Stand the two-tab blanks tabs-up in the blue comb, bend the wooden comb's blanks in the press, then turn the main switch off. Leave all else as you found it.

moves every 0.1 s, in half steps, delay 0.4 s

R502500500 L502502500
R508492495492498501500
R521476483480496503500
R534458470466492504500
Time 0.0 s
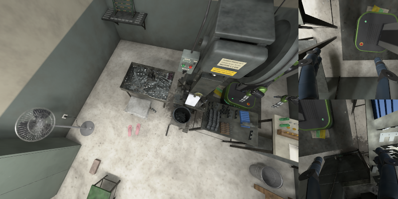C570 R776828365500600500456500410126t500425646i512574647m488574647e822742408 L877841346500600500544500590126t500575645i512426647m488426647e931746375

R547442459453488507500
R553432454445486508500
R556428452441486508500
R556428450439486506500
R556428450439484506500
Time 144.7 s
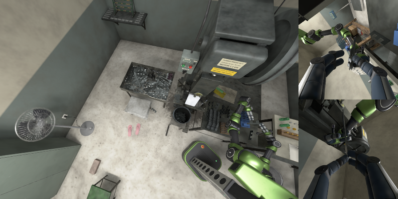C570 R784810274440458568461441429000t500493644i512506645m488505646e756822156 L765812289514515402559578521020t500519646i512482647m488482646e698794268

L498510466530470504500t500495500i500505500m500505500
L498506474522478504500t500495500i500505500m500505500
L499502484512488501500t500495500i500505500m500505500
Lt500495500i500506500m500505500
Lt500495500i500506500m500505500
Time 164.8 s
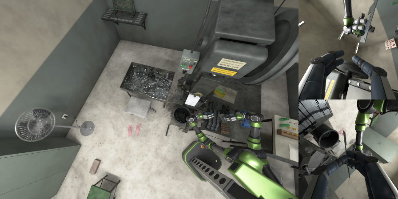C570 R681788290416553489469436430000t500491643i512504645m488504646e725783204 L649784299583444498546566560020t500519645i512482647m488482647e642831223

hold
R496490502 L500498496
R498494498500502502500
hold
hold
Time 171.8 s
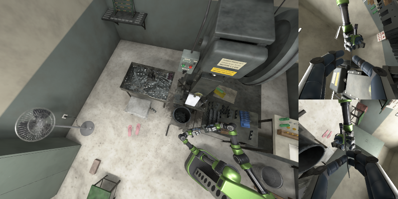C570 R648831264408532476489423438000t500491643i512504645m488503646e717824186 L628841259581444515532566568020t500519645i512482647m488482647e636887182

hold
hold
hold
hold
hold
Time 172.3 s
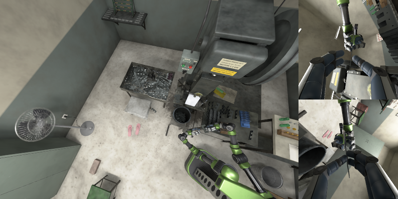C570 R648834265408532476489423438000t500491643i512504645m488503646e717828187 L628844259581444515532566568020t500519645i512482647m488482647e635892183

hold
hold
hold
hold
hold
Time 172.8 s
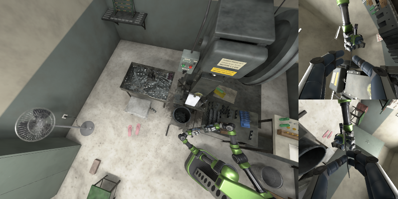C570 R648834264408532476489423438000t500491643i512504645m488503646e717829187 L628844259581444515532566568020t500519645i512482647m488482647e636892183

hold
hold
hold
hold
hold
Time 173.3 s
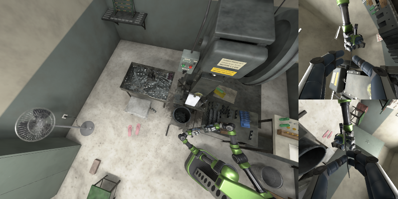C570 R648834264408532476489423438000t500491643i512504645m488503646e717829187 L628844259581444515532566568020t500519645i512482647m488482647e636892183

hold
hold
hold
hold
hold
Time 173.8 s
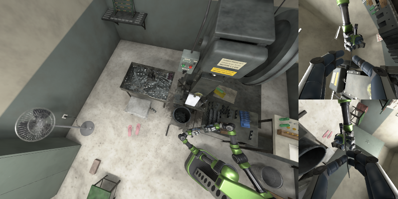C570 R648834264408532476489423438000t500491643i512504645m488503646e717829187 L628844259581444515532566568020t500519645i512482647m488482647e636892183

hold
hold
hold
hold
hold
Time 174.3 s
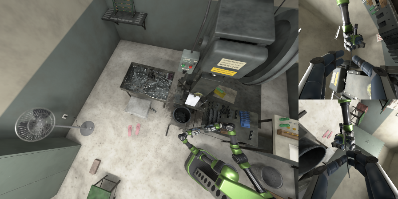C570 R648834264408532476489423438000t500491643i512504645m488503646e717829187 L628844259581444515532566568020t500519645i512482647m488482647e636892183

hold
L516492503t500495500i500505500m500506500
L531486508500502500500
L545480513t500495500i500505500m500506500
L549476514t500495500i500505500m500506500
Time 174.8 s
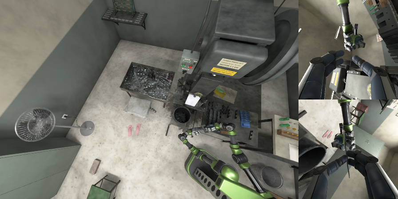C570 R648834264408532476489423438000t500491643i512504645m488503646e717829187 L628844259581444515532566568020t500519645i512482647m488482647e636892183

L547478513500502500500t500495500i500505500m500506500
L541480511t500495500i500505500m500506500
L528486506t500495500i500505500m500506500
Lt500499500i500505500
Ri500479488 Lt500495497i500504498m500506497
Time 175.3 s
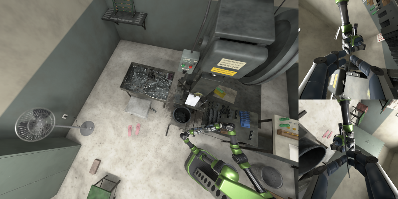C570 R648834265408532476489423438000t500491643i512504645m488503646e717829187 L635841262582444514533566568007t500512646i512488647m488489647e637892183

Lt500484491i500511494m500514492
Lt500474484i500518489m500521488
Lt500474483i500519489m500522487
L500498498
Lt500475485i500519490
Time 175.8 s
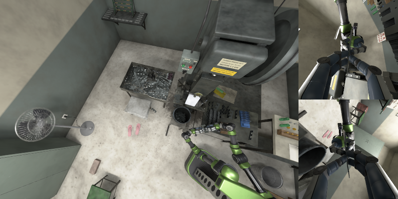C570 R648834265408532476489423438000t500491643i512504645m488503645e717829187 L639839263582444514533566568000t500509645i512493647m488494647e639893183

hold
hold
Rt500519491i500482490m500482490 L500496498
R500496498t500508496i500492496m500492496
Rt500499500i500501500m500501500
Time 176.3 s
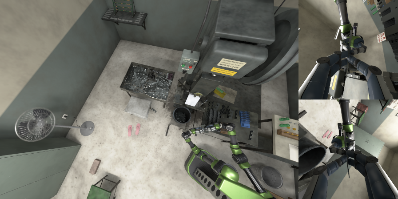C570 R648834264408532476489423438000t500491643i512504645m488503645e717829187 L639839263582444514534566568000t500507644i512494646m488494646e639893183

R504496498t500498500i500502500m500502500 L496498498
R522490502t500498500i500503500m500503500 L482506497498498500500
R546486505502498496500t500498500i500503500m500503500 L468514500494494500500
R572488503511494485500 L463512515486486499500
R588494496518488471500t500498500i500505500m500506500 L471502534476476498500
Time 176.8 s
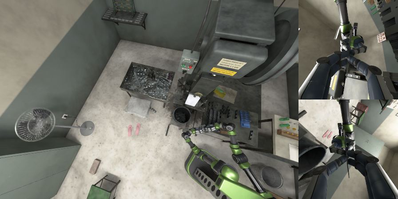C570 R648834265408532476489423438000t500489644i512505646m488505646e717828187 L639839263582444514533566568000t500507644i512494646m488494646e639893183

R597500491525484462500t500499501i500505501 L478492553468468500500
R601502487527482456500i500505501m500505501 L482488561462464499500
R601504485527482454500 L481486565460462499500
R599506485527482454500t500499501 L481486567460462499500
R599506485527480454500m500501500 L481486567460460499500
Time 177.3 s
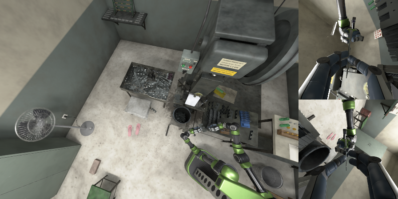C570 R660833265413542475484428432006t500486644i512509646m488509646e721828188 L633841267580445526528571564000t500507644i512494646m488494646e638892183

R601506483529480454500i500501500m500501500 L481486567460460499500
R601506483530480452500 L483486567460460499500
R599508483530480452500 L483484569460460499500
R597508483528480452500 L483484573460460499500
R597508483527482454500 L482484579460462499500
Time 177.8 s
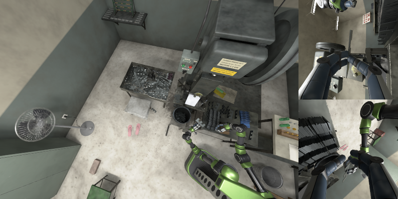C570 R680835263434571476475449418011t500485646i512513647m488513647e724829188 L629839281568457559514587547000t500507644i512494646m488495646e637892184

R599508483527482454500 L485486595460462499500t500476486m500523487
R597510483527482454500 L490486616460466501500
R589518484525482458500 L494490636464472503500
R577530488523484464500 L499494650468480504500
R553542490514490475500 L505498657473488506500
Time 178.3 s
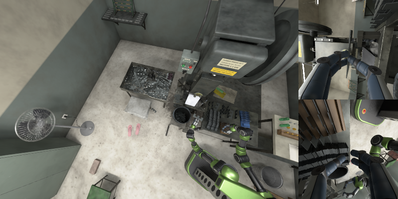C570 R701837260463592486474476407012t500485646i512514647m488514647e726836186 L625837297549477584505597524000t500507644i512494646m488495646e635890191

R529546494 L510500661479494507500
R510536495502498494500 L513500659483496507500
L511502651486498505500
L511500629486500505500
L509500603
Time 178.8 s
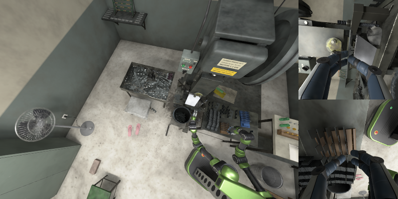C570 R717843259488599498480496402012t500485646i512514647m488514647e728846181 L624837326535499594500600501000t500507644i512494646m488495646e630880213

L505498565494500504500
hold
hold
L502498500
hold
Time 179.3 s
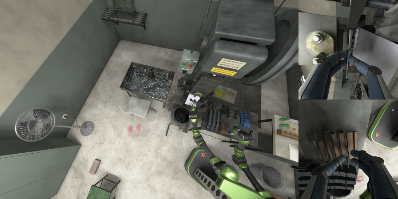C570 R718846258489599499481497402012t500485646i512514647m488514647e728850179 L626838353534509594497600492000t500507644i512494646m488495646e630864233

hold
hold
hold
R500498500
hold
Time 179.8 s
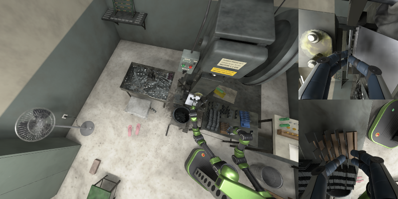C570 R718846258489599499481497402012t500485646i512514647m488514647e728850179 L626838356534510594496600491000t500507644i512494646m488495646e630861236

hold
hold
hold
hold
hold
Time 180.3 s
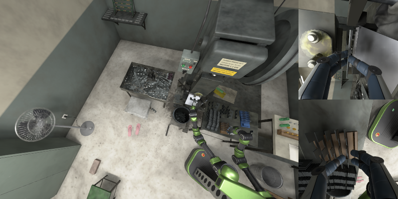C570 R718846259489599499481497402012t500485646i512514647m488514647e728849179 L626838356534510594496600491000t500507644i512494646m488495646e630861236

hold
L507500521492500503500t500477487m500524486
L513502543483500507500
L521504566475500510500
L525506574471500512500
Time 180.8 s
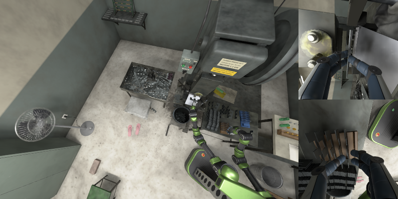C570 R718846259489599499481497402012t500485646i512514647m488514647e728849179 L626838356534510594496600491000t500507644i512494646m488495646e630861236

L527504574473500512500
L525504570479498511500
L522502560487498507500
L518502549
L514500531
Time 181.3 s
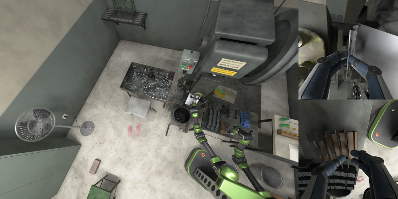C570 R718846259489599499481497402012t500485646i512514647m488514647e728849179 L629840367533524591491597478000t500507644i512494646m488495646e631851244

L507498515
hold
L500494498500500500500
hold
hold
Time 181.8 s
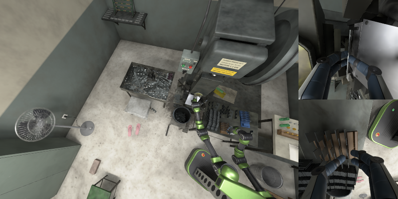C570 R718846259489599499481497402012t500485646i512514647m488514647e728849179 L633841378532532589488595471000t500507644i512494646m488495646e634836253

hold
hold
hold
hold
hold
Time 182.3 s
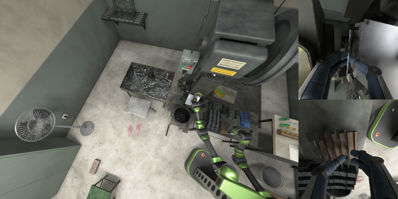C570 R718846259489599499481497402012t500485646i512514647m488514647e728849179 L633841378532532589488595471000t500507644i512494646m488495646e634835253

hold
R500508496 L502502502
R500516496 L505506508502500502500
R500524496500502498500 L507506513
R500526496 L507506515
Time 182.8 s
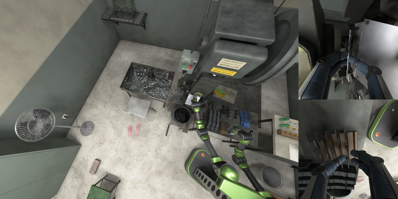C570 R718846259489599499481497402012t500485646i512514647m488514647e728849179 L633841378532532589488595471000t500507644i512494646m488495646e634835253

R498526494 L507504515
R499522492 L507500513500500500500
R499520490 L505498510
R499518488 L503498508
R499514490
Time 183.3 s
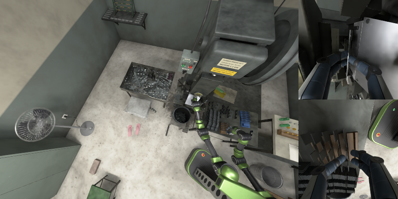C570 R718850258490599499480497402012t500485646i512514647m488514647e728851178 L634843381532532589487595471000t500507644i512494646m488495646e635833254

R500510494 L502496500
Lm500524485
hold
R500500498
hold
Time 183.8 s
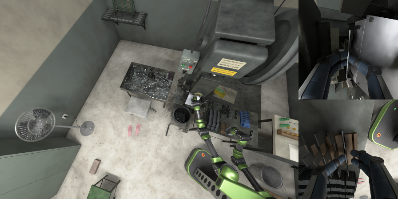C570 R717854257490600499480497402012t500485646i512514647m488514647e728855176 L635843383532532589487595471000t500507644i512494646m488495646e635829255

hold
hold
hold
hold
hold
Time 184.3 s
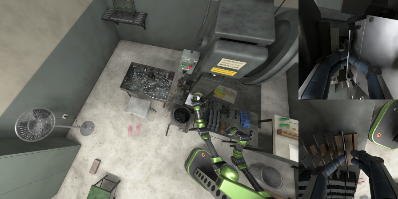C570 R717855257490600499480497402012t500485646i512514647m488514647e728855175 L635843383532532589487595471000t500507644i512494646m488495646e635829255

Rt500505500i500495500m500495500 Lt500486493i500512494m500515492
R502498500 Lt500498499i500502499m500503499
R502498502t500501500i500495500m500495500 L500498494t500501500i500499500m500499500
Ri500495500m500495500 L499498490t500502500i500498500m500498500
R500498502i500495500m500495500 L495496482t500503500i500497500m500497500
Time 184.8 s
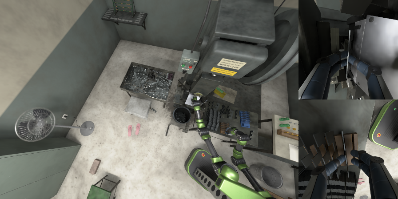C570 R717855257490600499480497402012t500485646i512514647m488514647e728855175 L635843383532532589487595471000t500507644i512494646m488495646e635829255

Rt500504499i500498499m500498499 L492494475t500504500i500497500m500497500
Rt500513495i500492496m500492496 L487492461i500497500m500497500
Rt500523489i500485492m500485492 L482490445
R502498498t500527484i500480489m500479488 L476484422502500498500
R502496498i500480489 L473480408502500496500i500499500m500497500
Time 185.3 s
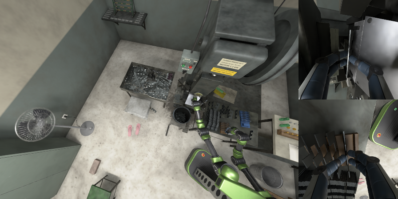C570 R718855258490600499480497402002t500487645i512506647m488506647e728855176 L635843381532532589487595471002t500511644i512491646m488492647e635831255

R500486498m500479488 L473478406502500494500t500501501i500498500
R500472496 L478478414502500494500t500502501
R500462498 L484484439
R500456498 Lm500499500
R500452498
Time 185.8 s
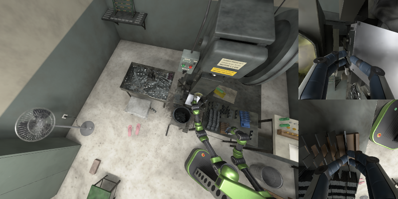C570 R718855258490600499480497402000t500493644i512505646m488505646e728855176 L630841369532531590488595471008t500513644i512488646m488488647e633843249

R500448498
R500460498
R500476496
hold
hold
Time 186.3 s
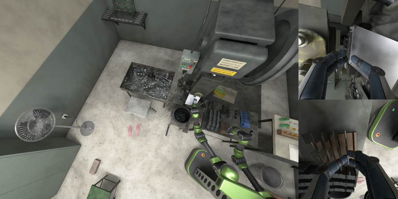C570 R718848258490599499480497402000t500493644i512505646m488505646e728851178 L628839360532530590490596472011t500515645i512487646m488486647e631851244

hold
hold
hold
L500496498
Rt500524486i500479488
